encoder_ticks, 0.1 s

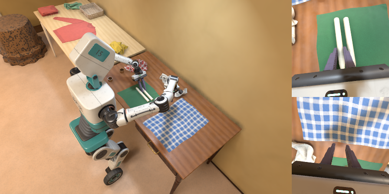R joints 104 27 -117 66 -70 77 126, 583 -214 872, 0 0 -100, -100 4 0, 39. L joints 86 32 -104 77 -64 55 -58, 536 67 800, -1 -50 -87, -100 3 -1, 22. Torso joints 306. Base. Camera -217 -845 2118, 42 49 -77, 78 -62 3
3229,2350,722,2797,1253,2927,3486,39,3031,2409,864,2928,1318,2669,1393,22,306,0,0,2048

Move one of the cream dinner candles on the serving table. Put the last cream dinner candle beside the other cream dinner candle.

3230,2350,722,2797,1253,2927,3486,39,3032,2409,864,2928,1318,2669,1394,32,306,0,0,2048
